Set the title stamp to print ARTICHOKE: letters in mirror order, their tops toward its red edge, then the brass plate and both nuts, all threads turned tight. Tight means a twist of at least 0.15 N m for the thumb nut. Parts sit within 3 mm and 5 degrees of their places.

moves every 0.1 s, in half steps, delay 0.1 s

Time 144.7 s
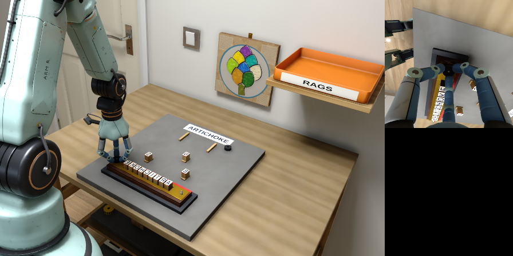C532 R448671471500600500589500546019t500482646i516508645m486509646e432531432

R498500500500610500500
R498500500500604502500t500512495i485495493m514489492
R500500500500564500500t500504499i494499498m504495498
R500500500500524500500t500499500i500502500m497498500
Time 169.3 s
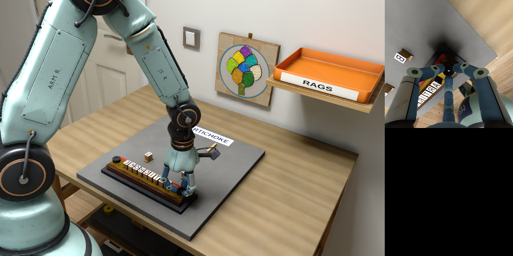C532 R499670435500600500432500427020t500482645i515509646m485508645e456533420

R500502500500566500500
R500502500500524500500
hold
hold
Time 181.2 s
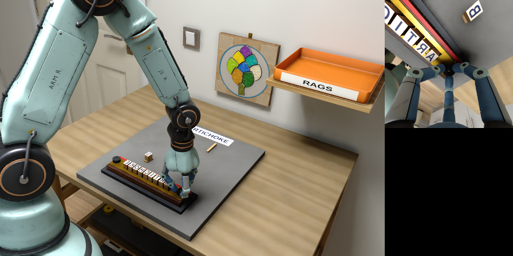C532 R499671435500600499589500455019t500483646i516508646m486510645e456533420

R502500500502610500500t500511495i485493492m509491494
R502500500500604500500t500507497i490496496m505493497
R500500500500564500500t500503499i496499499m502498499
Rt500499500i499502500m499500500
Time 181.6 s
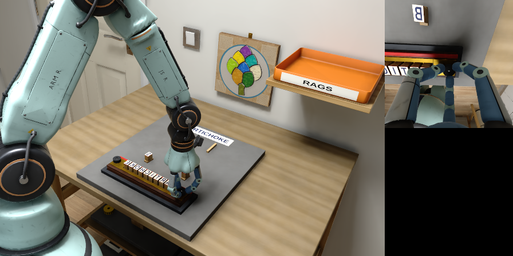C532 R499671435500600500531500405020t500482646i519506647m486509645e456533420

R502500498500504500500t500497500i500504499m497502500
Rt500496500i501504499m496502500
Rm497502500
Rm499501500
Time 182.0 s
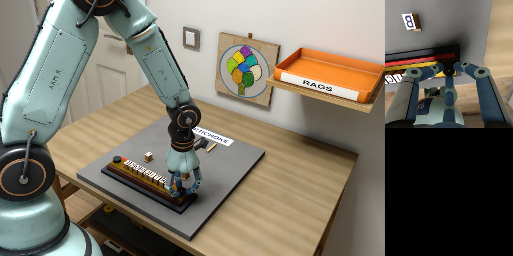C532 R500671435500600500530500404027t500478646i519510646m483511645e457533420

Rt500499500m499500501
Rt500499500i501502500m498500501
R500504500t500498500m497500501
R500508500t500504500i496499501m502498501
Ri497499501
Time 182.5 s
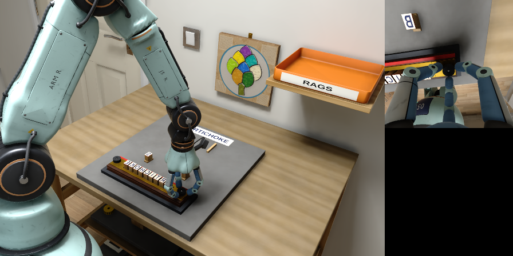C532 R500671435500600500530500404030t500477646i520511646m481511646e457534420

Ri497498500
Rt500501500m501499500
R500502500t500507497i490495495m508495495
Rt500514493i482490490m517490490
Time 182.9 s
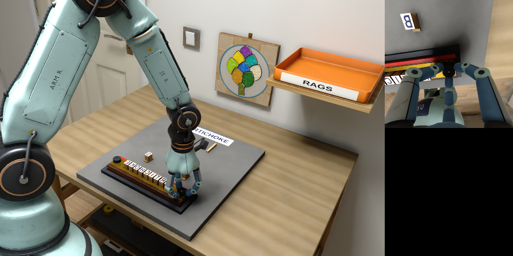C532 R500672435500600500530500405023t500480646i517510646m484509646e457534420

R500502500500504500500t500518490i477487485m521488486
R500500500500522500500t500517491i479488486
R500500500500540500500i479488487m519489488
R500498500500550500500
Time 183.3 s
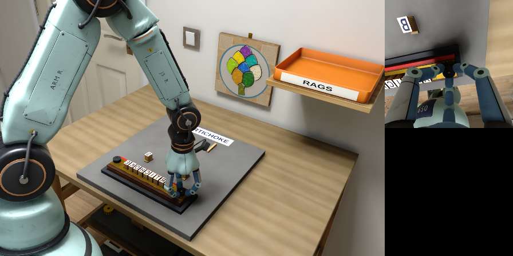C532 R499672435499600500510500400019t500482645i516506645m487510645e457534420

R500498500500552500500i478490487m518487488
R500500500500550500500t500510495i483496492m511489493
R500498500500550500500t500511495i480497491m511486492
R500498500500550500500t500513494i477498489m512483490
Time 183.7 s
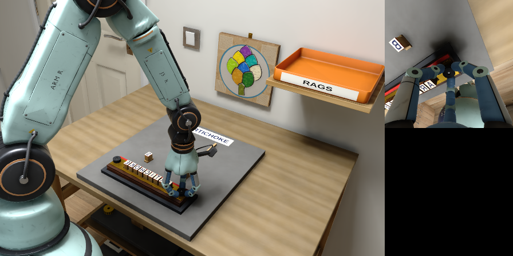C532 R500672435499600500477500403019t500482645i518504645m488512644e457534420

R500500500500548500500t500515492i475497487m514481488
R500500500500542500500m514480488
R500498500500534500500i474498487
R500498500500520500500i474499487m513479488
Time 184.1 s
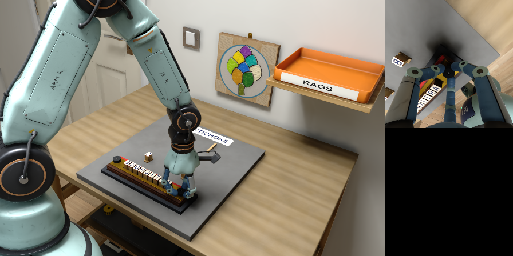C532 R500672435499600500449500414019t500482645i517504645m489513644e457534420

hold
Ri474500487m512477488
hold
Ri477495488m511477488
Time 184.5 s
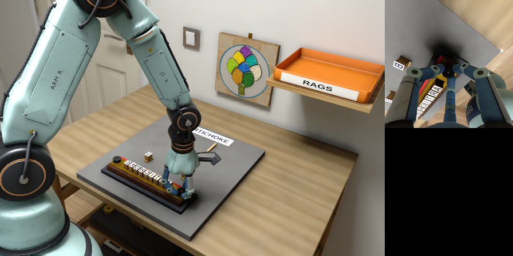C532 R499672435499600500446500416018t500482645i513510644m489512644e457534420

Ri480493489m511477488
Rt500509496i490496495m507489494
Rt500501500i501500500m500501500
Rt500498500i502501500m498502500
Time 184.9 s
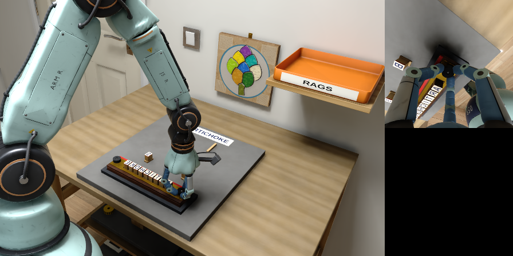C532 R500672435500600500446500416021t500480646i514510645m488513645e457534420

Rt500498500i502502500
Rm498500500
hold
R500498500t500497500i502502500m497501500
R500494500
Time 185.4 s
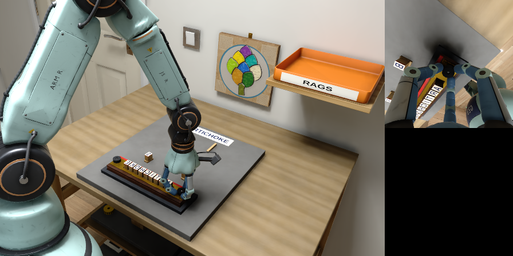C532 R500671435499600500446500416026t500477646i516512645m485514645e457534420

R500494500i504501500m495501500
Rt500498500i505501501m494500501
Rt500498501i505501502m494500502
Rt500498501
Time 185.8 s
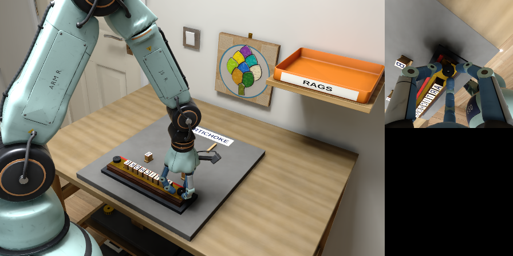C532 R500671435499600500446500416033t500475646i520513646m480514645e457533420

Rt500498501i503500501m497500501
R500498500t500502499i498498499m501497499
R500496500t500506498i493495497m507495497
R500496500500474500500t500502499i497498499m502498499
R500498500500428500500t500505499i493496498m507496498
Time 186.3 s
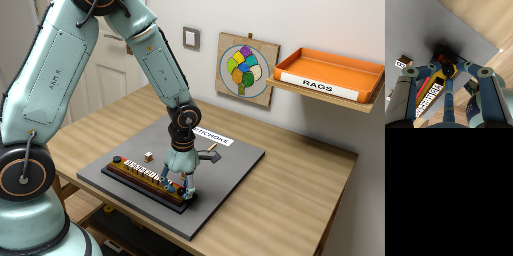C532 R500670435499600500452500412027t500478645i518511645m482511645e456533420

R500500500500396500500t500497502i503502502m497502502
R500502500500386500500t500501500i498499500m502499500
R500504500500410500500t500497501i505502502m496502502
R500508500500456500500
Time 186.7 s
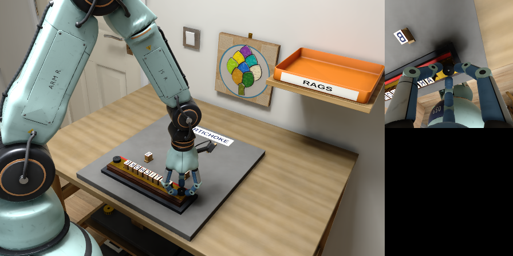C532 R500670435499600500524500403027t500477646i518511646m482511645e457533420

R500510500t500503501i498498501m502499501
hold
hold
Rt500501500i499500500m501499500
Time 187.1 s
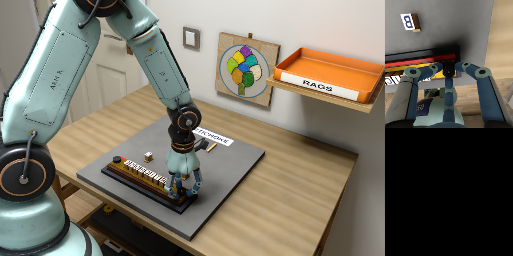C532 R499671435499600500530500405026t500480647i517509647m481511647e457534420

Rt500505497i492496496m508495496
Rt500506497i491495495m509494495
R500502500500512500500t500507497i490495495m510494495
R500502502500532498500t500507497i490495495m511493495
R500500502500546498500t500508497i489495495m512492494
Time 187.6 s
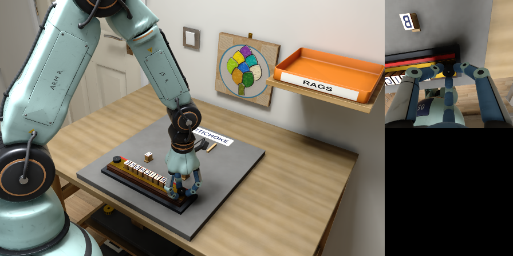C532 R499672435499600500523500403024t500481646i517508646m482512646e457534420

R502500502500552500500t500509496i487495494m512489493
R502500502502552500500i485496493m511486493
R500500500502552500500t500510495i484495492m511491494
R500500498500550500500t500511495i483495492m512491493
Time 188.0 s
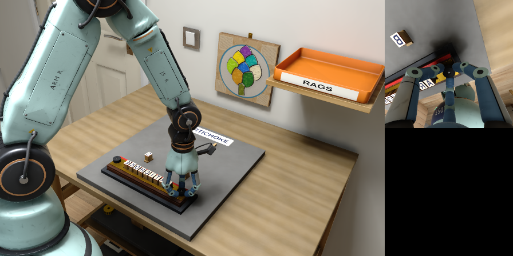C532 R500672435500600500486500401020t500482645i516506645m486511645e457534420

R500500500500548500500t500512495i483497492m513490493
R500500500500544500500t500512495i482498492m513488492
R498500500500538500500t500512494i480499491m513485491
R498500500500526500500t500512494i479499490m513483491
